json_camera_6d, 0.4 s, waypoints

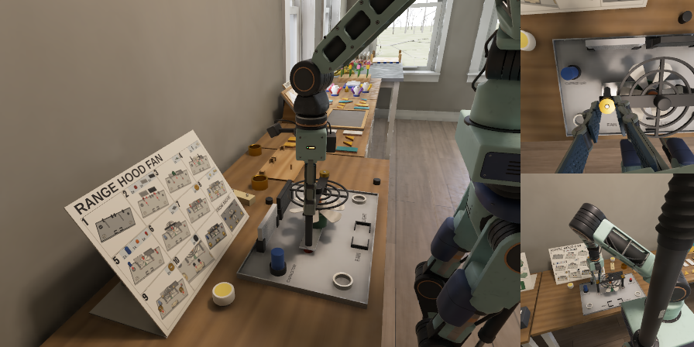R 114 65 742, 5 90 43, 14 -44 89, 25. Base. Camera 535, -5 -90 -44
{"arm": {"position": [0.114, 0.065, 0.742], "rotation": [-0.990, -0.014, 0.144, 0.135, -0.435, 0.890], "gripper": 0.025}, "base": [0.000, 0.000, 0.000]}

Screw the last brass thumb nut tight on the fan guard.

{"arm": {"position": [0.114, 0.065, 0.742], "rotation": [-0.989, -0.016, 0.149, 0.141, -0.435, 0.889], "gripper": 0.037}, "base": [0.000, 0.000, 0.000]}
